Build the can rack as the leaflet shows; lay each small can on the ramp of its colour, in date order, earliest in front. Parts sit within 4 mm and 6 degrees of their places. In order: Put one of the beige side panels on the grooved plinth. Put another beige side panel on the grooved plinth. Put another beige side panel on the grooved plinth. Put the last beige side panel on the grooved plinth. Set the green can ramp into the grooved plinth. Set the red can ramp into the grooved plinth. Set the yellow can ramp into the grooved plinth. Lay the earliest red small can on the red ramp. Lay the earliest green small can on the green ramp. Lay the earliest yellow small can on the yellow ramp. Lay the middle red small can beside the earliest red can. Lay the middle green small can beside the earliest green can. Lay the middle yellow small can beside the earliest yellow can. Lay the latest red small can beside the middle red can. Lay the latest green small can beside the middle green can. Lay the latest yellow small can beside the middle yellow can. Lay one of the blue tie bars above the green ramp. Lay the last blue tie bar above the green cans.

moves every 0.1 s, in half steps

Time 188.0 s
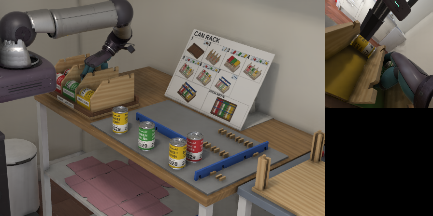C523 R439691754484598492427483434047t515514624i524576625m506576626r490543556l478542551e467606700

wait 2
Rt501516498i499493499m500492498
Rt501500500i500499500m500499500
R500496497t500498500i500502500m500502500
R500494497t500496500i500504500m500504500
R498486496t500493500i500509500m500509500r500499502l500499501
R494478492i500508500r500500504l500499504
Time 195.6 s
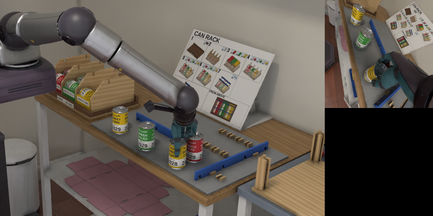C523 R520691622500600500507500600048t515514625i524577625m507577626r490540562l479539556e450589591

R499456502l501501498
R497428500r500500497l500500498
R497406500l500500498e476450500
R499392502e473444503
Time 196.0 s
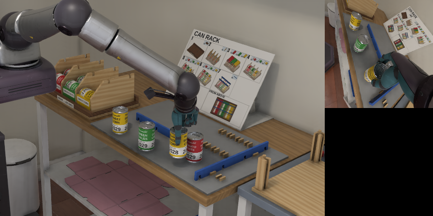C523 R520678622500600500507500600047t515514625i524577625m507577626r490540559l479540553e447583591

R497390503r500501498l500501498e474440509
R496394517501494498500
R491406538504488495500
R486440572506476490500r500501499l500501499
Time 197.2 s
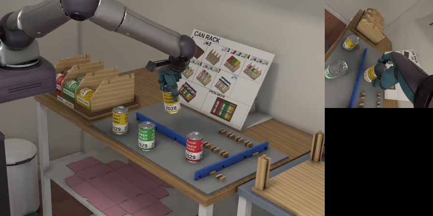C523 R513664669517597518453492588047t515514625i524576625m507577626r490542556l478542551e451574599

R475514627512456484500
R476512629510458482500
R474512628510458482500
R475514627510456482500
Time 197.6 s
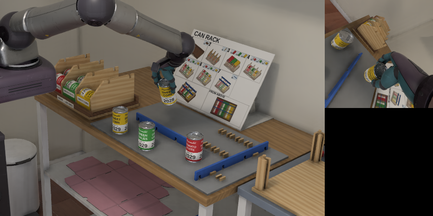C523 R509667692521594529431493572047t515514625i524576625m507577626r490542556l478542551e460580606

R475514627513456482500
R478514626513456482500
R478516624513458482500
R479528611513462482500
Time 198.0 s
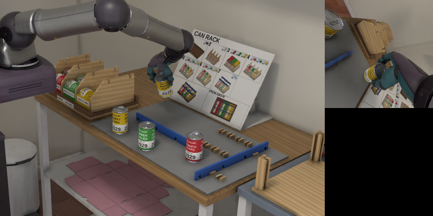C523 R506670714521589541414497552047t515514625i524576625m507577626r490542556l478542551e469586618

R478546590516468482500
R481566552520480483500
R486578519523488486500
R488582495522496490500
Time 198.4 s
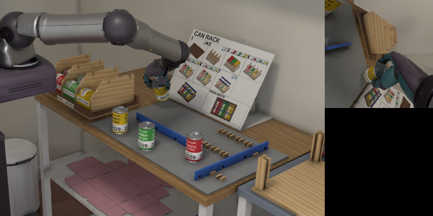C523 R504681724523581553408500540047t515514625i524576625m507577626r490542556l478542551e474597622

R489578485518498492500
R485562474504500498500
R482546466489500504500
R482536463475500510500
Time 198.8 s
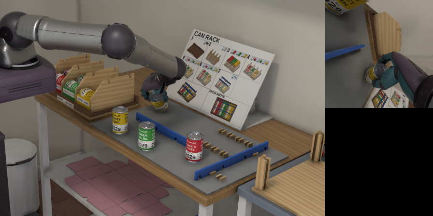C523 R501691719524580554408500540047t513514624i523576625m506576625r490542556l478542551e473606618

R483538464467500514500
R488540474459500517500
R493532483455500519500
R495518493449500522500
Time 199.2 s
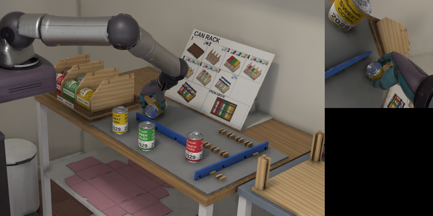C523 R499698714514593534408499540048t514513624i523576625m507576625r490542556l478542551e476602627

R500506503445500524500
R501500508439500524500
R502500510439500524500t504520497i500493499m499490498r500501500
R501500508446500522500
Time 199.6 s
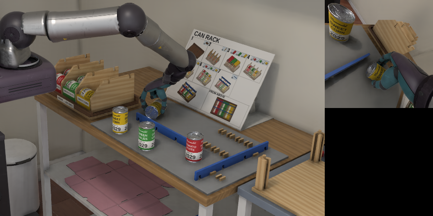C523 R499699714500600501408499540048t514513624i523576625m506576625r490543556l478542551e480598647

R500500506457500516500
R499500504472500511500
hold
R498498499
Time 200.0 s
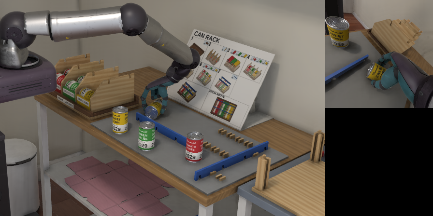C523 R499699715494599486408500540048t515513624i524576626m506576625r490543556l478542551e480601659

hold
hold
R498480499t503529494i499488498m500487497e500494494
R498458499t503531493i499486497m500485496e498480487
R498424499t503532493
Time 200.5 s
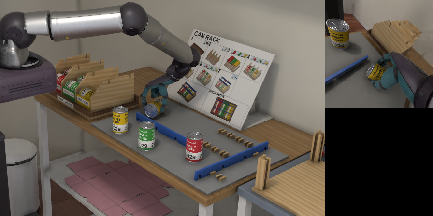C523 R499696714494599486408500540048t515513624i524577625m506576626r490543556l478542551e480599658

R498400499m499484496
R497380500
R494372500500498500500
R481370507502488501500
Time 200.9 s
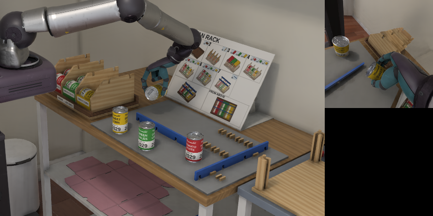C523 R499678714494599486408500540048t515513624i524576625m506576626r490543556l478542551e478587655

R466378515503476505500
R442406524505460510500
R426436534506448511500
R415470538506440511500
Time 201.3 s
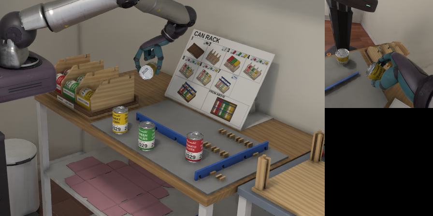C523 R491660718493599487402495520048t515513624i524576625m506576626r490543556l478542551e474578657

R412488541506436511500
R411500539507436514500
R411502542507436514500
R412504541508436512500
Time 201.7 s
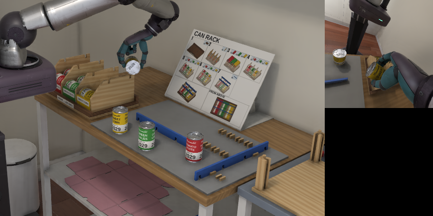C523 R476659725490599488402488482048t515513624i524576625m506576626r490543556l478542551e473578667

R412504541508434512500e493518563
R411504539508436512500
R416504536508440512500
R436512529505454510500
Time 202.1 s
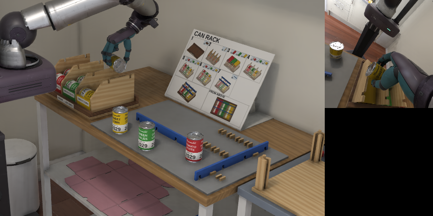C523 R461660733488599488417484446048t515513624i524576625m506576626r490543556l478542551e472581677

R459520517503470505500
R481518507
hold
Rt501532492m500485495
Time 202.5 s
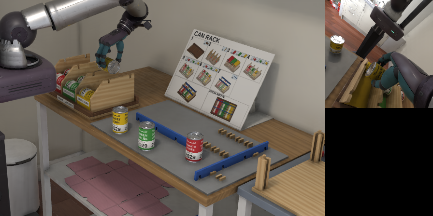C523 R456663735487598488426482435048t515513624i524576625m506576626r490543556l478542551e471583682

R500498497502500501500
hold
hold
R498516496502498501500
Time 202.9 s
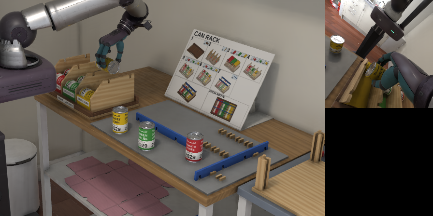C523 R456663735487598488426482435048t514514624i524576625m506576626r490543556l478542551e471583682

R497538495503496503500
R497562495
R498574496
R498580496
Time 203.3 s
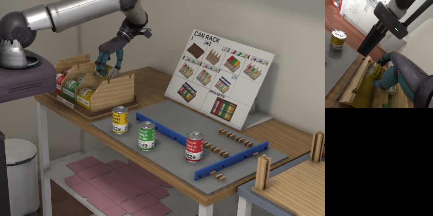C523 R456673735485598489427482434048t514514624i524576625m506576626r490543556l478542551e472588683

R498580499501500498500
R498568499
R498554499
R500540497
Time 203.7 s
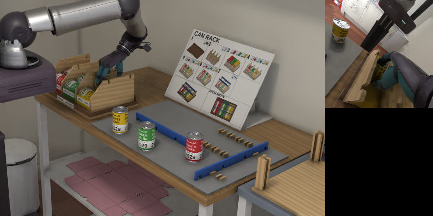C523 R456685735486598489427482434048t514514624i524576625m506576626r490543556l478542551e473595686

R500530497t503531493m500484495
R500518497
R498508499
hold
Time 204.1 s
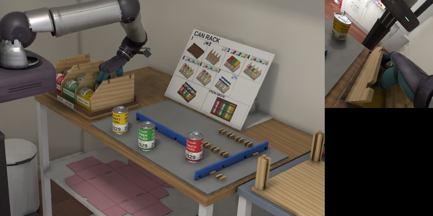C523 R456690735486598489427483434048t515514624i524576625m507576626r490543556l478542551e473598687

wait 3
R500498497
R501498496
hold
hold
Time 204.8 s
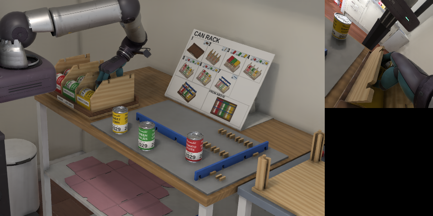C523 R456690735486598490427483434048t515514624i524576625m507576626r490543556l478542551e473598687

hold
Rt501524496i499489499m499488497
Rt500508499i500496499m500496499
R500496497t500499500i500501500m500501500
R498494496t500497500i500503500m500503500e503504497
R495486496t500496500i500505500m500505500e502496491
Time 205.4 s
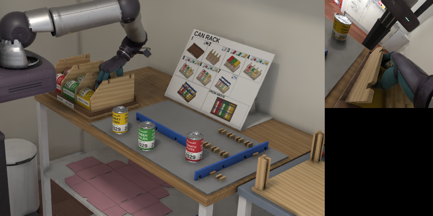C523 R456689734486598490427483434053t515511624i524579625m507579626r490543556l478542551e473598686

R492478493t500493500i500510500m500510499r500499502l500499501e502492491
R489474491t500496500i500507500m500507499r500498506l501498505
R488470487t500499500i499503500r500499504l500499504
R491456489l500499503
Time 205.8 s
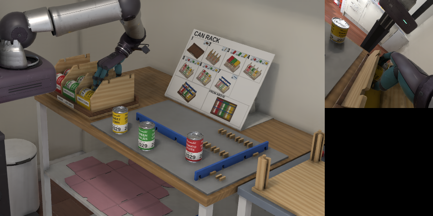C523 R454685733486599490427483434065t515506624i524586625m507587625r490541561l478540555e474595684

R494438492m500499500r500500502l500500502
R498410496t500501500
R503392490500506500500r500500502l501500502
R520392470498522499500r500500502
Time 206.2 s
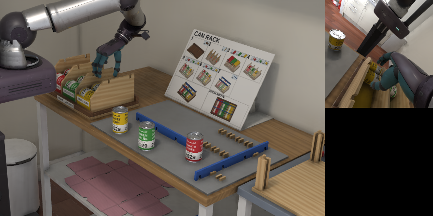C523 R454670732486599490426483435064t515507624i523586625m507586625r490541563l478540557e473586681

R540408445497540497500r500500502l500500502
R561440420495558496500r500500502l500500502
R571470408497570495500e506466373
R576490402497576495500r500499501
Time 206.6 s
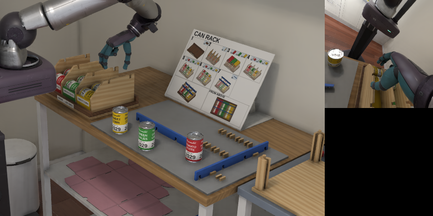C523 R464660719486599493408485464063t515507624i523586625m507586625r490541565l478539559e473576663

R578498401497578495500r500499501
R579500399497578495500
R577500398497578495500
R576498399495578493500
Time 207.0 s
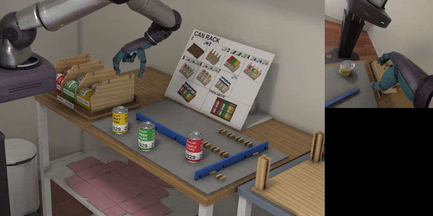C523 R478660702487599497401487511063t515507624i523586625m507586625r490540566l478539560e471572642

R575498401495578493500
R576498402497576492500
R576500402498576493500
R578500401498576493500
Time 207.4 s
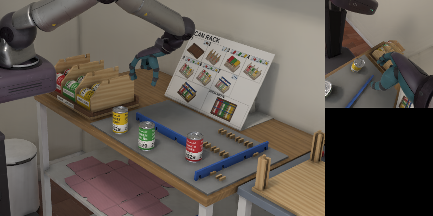C523 R492660685490600500416492554063t515507624i523586625m507586625r490540566l478539560e464569625

R575500401495578493500
R575498401495578493500
R574498402495578493500
R576498402497578492500
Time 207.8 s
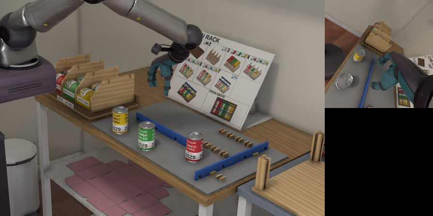C523 R506660668494600501450496587063t515507624i523586625m507586625r490540566l478539560e457567614

R576500402497576492500
R576506402497572492500
R576516402497566495500
R572536407497552495500
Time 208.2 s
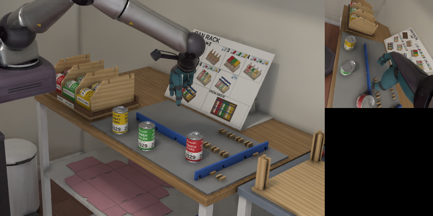C523 R520662651498600501490499600063t515507624i523586625m507586625r490540566l478539560e452567607

R569556411498536496500
R561572420
R552576431
R540566447
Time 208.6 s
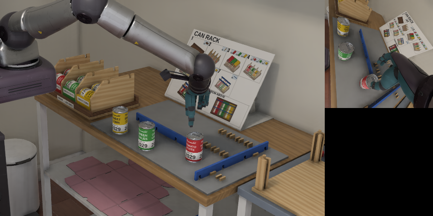C523 R531674637499600501502499600063t515507624i523586625m507586625r490540566l478539560e456578603

R528548464
R515526479
R505510491
hold
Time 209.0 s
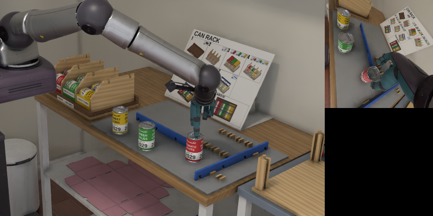C523 R534679634500600500502500600063t515507624i523586625m507586625r490540566l478539560e460585603

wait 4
R496498502
hold
hold
hold
R499512502
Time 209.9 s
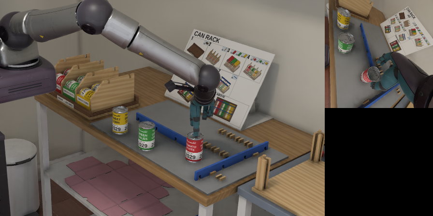C523 R533679634500600500502500600063t515507624i523586625m507586625r490540566l478539560e460585603

R499526502
R497544503
R499550502
R499548502
